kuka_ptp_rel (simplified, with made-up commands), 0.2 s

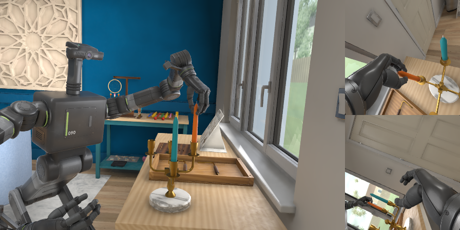R joints 64 59 -87 75 -129 -56 -51, 583 -279 168, 11 90 42, 99 -15 5, 50, tips 15 14 125, 24 79 125, 6 79 125, -10 40 66, -21 39 59. L joints 122 34 -82 76 81 -88 38, 609 183 380, -2 2 -100, -100 7 2, 9, tips 16 -35 124, 24 -60 125, 6 -58 124, -10 -43 56, -22 -42 51. Torso joints 195. Base. Camera 1130 -647 499, -60 79 -14, 79 61 5

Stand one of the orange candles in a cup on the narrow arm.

R: GRIP(50.0)
L: PTP_REL {A1 0.08, A2 -0.11, A3 0.03, A4 -0.23, A5 0.04, A6 -0.06, A7 -0.12}
L: GRIP(0.0)
L: SET_thumb({thumb_x -0.1, thumb_y 10.0, thumb_z 3.0})
L: SET_index({index_x 1.2, index_y -6.0, index_z 1.8})
L: SET_middle({middle_x 0.0, middle_y -2.7, middle_z 1.4})
